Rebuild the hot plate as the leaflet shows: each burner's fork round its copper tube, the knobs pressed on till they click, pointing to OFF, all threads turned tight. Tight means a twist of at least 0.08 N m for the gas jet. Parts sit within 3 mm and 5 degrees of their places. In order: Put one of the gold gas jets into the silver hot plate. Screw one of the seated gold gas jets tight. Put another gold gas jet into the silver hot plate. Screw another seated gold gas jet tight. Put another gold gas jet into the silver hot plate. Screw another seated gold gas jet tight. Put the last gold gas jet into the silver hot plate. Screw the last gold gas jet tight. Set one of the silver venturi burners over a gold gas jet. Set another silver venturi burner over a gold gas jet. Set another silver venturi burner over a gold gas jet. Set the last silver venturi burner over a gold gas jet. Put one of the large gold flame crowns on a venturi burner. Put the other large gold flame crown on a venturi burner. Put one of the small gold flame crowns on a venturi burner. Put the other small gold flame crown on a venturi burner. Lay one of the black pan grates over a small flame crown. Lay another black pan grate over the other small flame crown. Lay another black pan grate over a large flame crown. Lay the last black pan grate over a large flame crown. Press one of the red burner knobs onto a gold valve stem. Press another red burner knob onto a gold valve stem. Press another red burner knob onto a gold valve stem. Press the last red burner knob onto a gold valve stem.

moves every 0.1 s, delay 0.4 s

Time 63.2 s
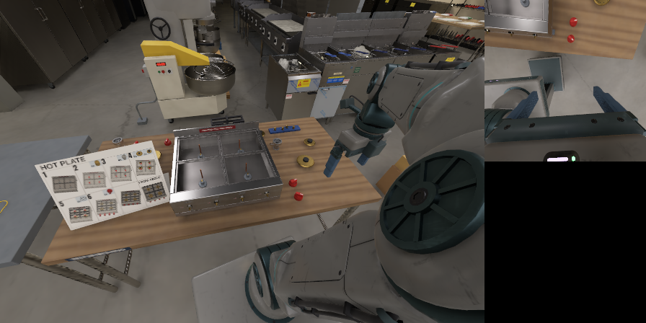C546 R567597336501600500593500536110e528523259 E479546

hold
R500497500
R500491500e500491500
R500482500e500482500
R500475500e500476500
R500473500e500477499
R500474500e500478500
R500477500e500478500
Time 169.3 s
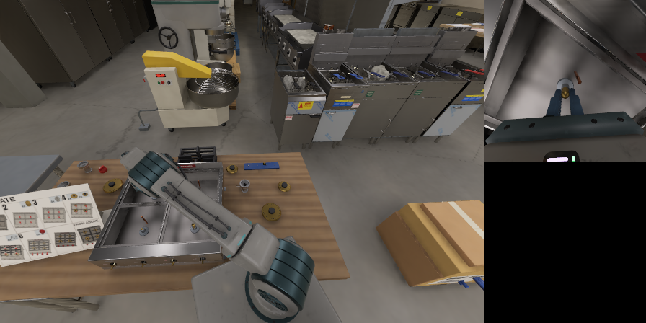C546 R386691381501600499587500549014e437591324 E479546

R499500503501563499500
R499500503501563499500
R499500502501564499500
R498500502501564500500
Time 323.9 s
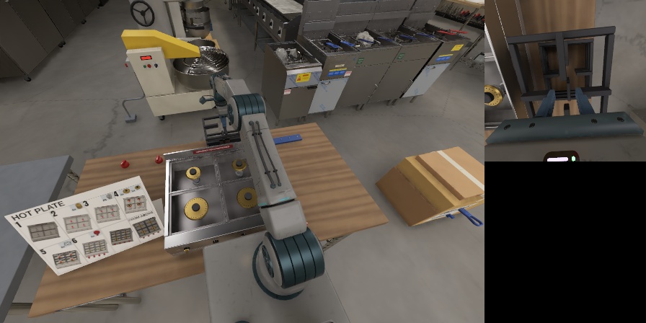C551 R473658440501600500475501597039e500576359 E486552

R519494445e508458467
R519495445
R519497445
R519500446499501499500
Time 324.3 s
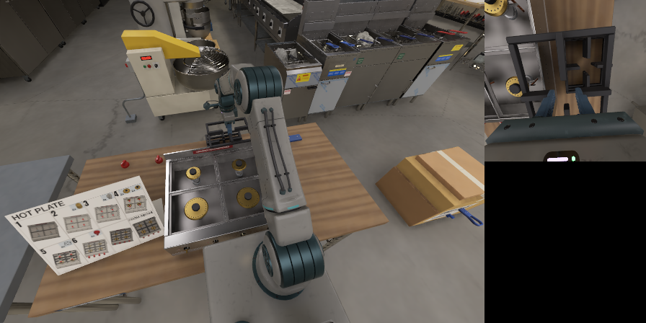C551 R482656419502600500476500597039e505553346 E486552

R518505449
R513518465
R506529482
R502524496
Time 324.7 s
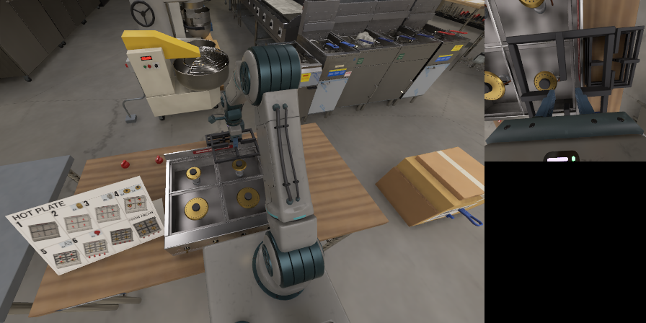C551 R489657397502600500477500597039e509540333 E486552

hold
hold
hold
hold
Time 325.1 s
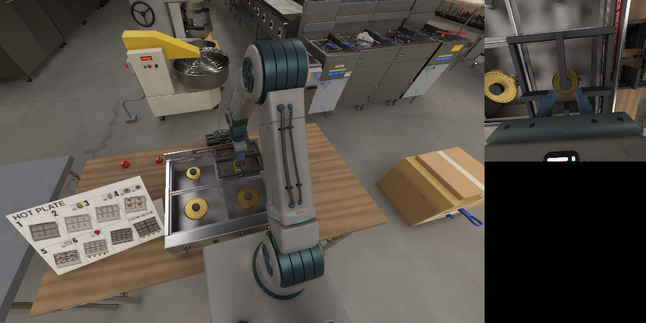C551 R493668387502600499477501597039e509540333 E486552

hold
hold
hold
hold
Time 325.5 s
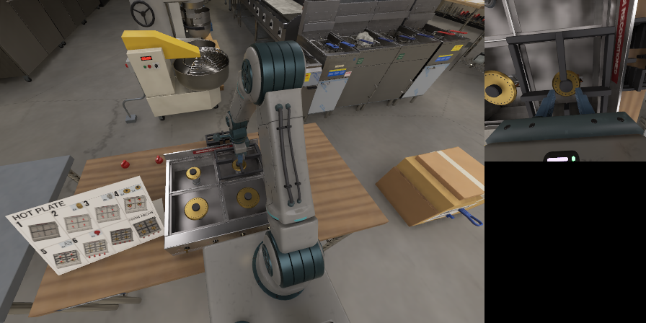C551 R492668387502600499477501597039e509541334 E486552

R502501500498500498500
R503506500496500496500
R502509501496500497500
R499506501
R498501501
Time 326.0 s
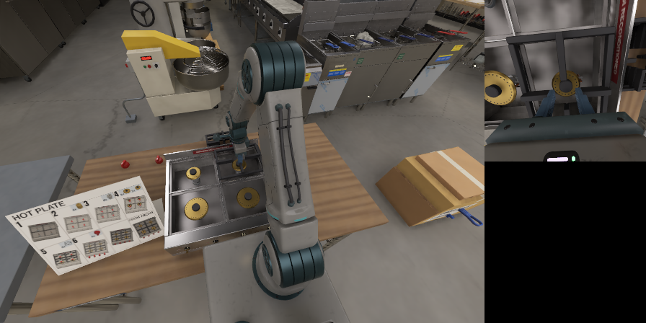C551 R493668387503600499477502597039e508541335 E486552

R496498501
R496498502501500501500
R498500501502500503500
R499501501503500504500
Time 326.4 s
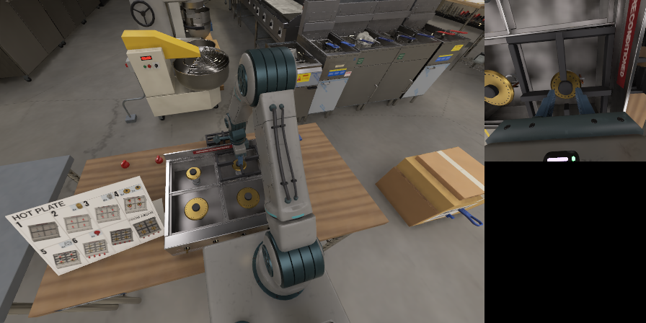C551 R493672388506600495477506597039e506545338 E486552

R499501501503500504500
R500502500
R501502500
R501502499
